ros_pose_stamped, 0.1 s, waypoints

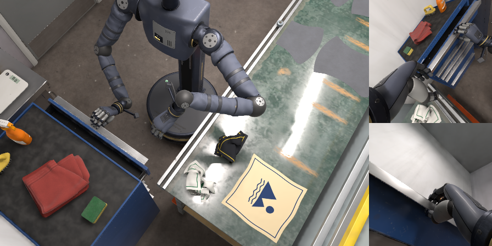R 601 -86 118, 100 -4 -8, 8 0 100, 13, tips 16 34 123, 21 62 124, 4 63 123, -13 63 122, -28 65 109. L 469 220 252, 0 0 -100, -89 46 0, 46, tips 14 -17 125, 21 -77 125, 4 -77 125, -12 -78 121, -27 -80 109. Base. Camera 852 605 1581, -31 -22 -92, -54 84 -2
right_pose: {position: {x: 0.6011, y: -0.0857, z: 0.1183}, orientation: {x: 0.530, y: 0.507, z: 0.470, w: 0.491}}
right_gripper: {position: 0.0134}
right_thumb: {thumb_x: 0.0159, thumb_y: 0.0338, thumb_z: 0.1226}
right_index: {index_x: 0.0210, index_y: 0.0617, index_z: 0.1236}
right_middle: {middle_x: 0.0037, middle_y: 0.0628, middle_z: 0.1229}
right_ring: {ring_x: -0.0125, ring_y: 0.0634, ring_z: 0.1217}
right_little: {little_x: -0.0278, little_y: 0.0652, little_z: 0.1091}
left_pose: {position: {x: 0.4689, y: 0.2200, z: 0.2515}, orientation: {x: -0.519, y: 0.855, z: 0.001, w: 0.000}}
left_gripper: {position: 0.0455}
left_thumb: {thumb_x: 0.0145, thumb_y: -0.0167, thumb_z: 0.1245}
left_index: {index_x: 0.0212, index_y: -0.0773, index_z: 0.1253}
left_middle: {middle_x: 0.0038, middle_y: -0.0772, middle_z: 0.1254}
left_ring: {ring_x: -0.0123, ring_y: -0.0778, ring_z: 0.1213}
left_little: {little_x: -0.0272, little_y: -0.0799, little_z: 0.1093}
base: {forward: 0.0000, left: 0.0000, turn_left: 0.000}

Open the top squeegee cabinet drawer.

right_pose: {position: {x: 0.5611, y: -0.0827, z: 0.1184}, orientation: {x: 0.532, y: 0.514, z: 0.466, w: 0.485}}
right_gripper: {position: 0.0009}
right_thumb: {thumb_x: 0.0187, thumb_y: 0.0610, thumb_z: 0.1107}
right_index: {index_x: 0.0206, index_y: 0.0505, index_z: 0.1194}
right_middle: {middle_x: 0.0038, middle_y: 0.0596, middle_z: 0.1215}
right_ring: {ring_x: -0.0125, ring_y: 0.0631, ring_z: 0.1216}
right_little: {little_x: -0.0277, little_y: 0.0651, little_z: 0.1091}
left_pose: {position: {x: 0.4673, y: 0.2207, z: 0.2527}, orientation: {x: -0.517, y: 0.856, z: -0.002, w: 0.002}}
left_thumb: {thumb_x: 0.0147, thumb_y: -0.0171, thumb_z: 0.1245}
left_index: {index_x: 0.0212, index_y: -0.0767, index_z: 0.1253}
left_middle: {middle_x: 0.0039, middle_y: -0.0767, middle_z: 0.1254}
left_ring: {ring_x: -0.0123, ring_y: -0.0773, ring_z: 0.1213}
left_little: {little_x: -0.0273, little_y: -0.0794, little_z: 0.1093}
base: {forward: -0.0010, left: 0.0000, turn_left: 0.000}
